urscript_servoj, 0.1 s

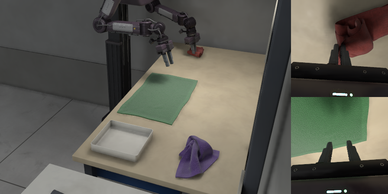R joints -30 8 4 127 -17 -75 29, 376 -256 933, 37 -7 -93, 17 98 -1, 34. L joints -17 17 -16 107 -11 -76 10, 382 193 839, 20 7 -98, 35 92 14, 5. Torso joints 873. Base. Camera 1020 -1910 1737, -38 78 -50, 90 44 0
servoj([-0.5163, 0.1442, 0.0720, 2.2091, -0.2958, -1.3076, 0.5121]) # right
rq_move(176) # right
servoj([-0.2906, 0.2910, -0.2758, 1.8624, -0.1903, -1.3284, 0.1814]) # left
rq_move(244) # left
set_torso([0.873])
set_base([0.000, 0.000, 0.0000])

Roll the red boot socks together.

servoj([-0.3182, 0.2810, -0.2334, 1.9346, -0.1419, -1.3958, 0.2346]) # left
rq_move(255) # left
set_base([0.000, 0.000, 0.0001])
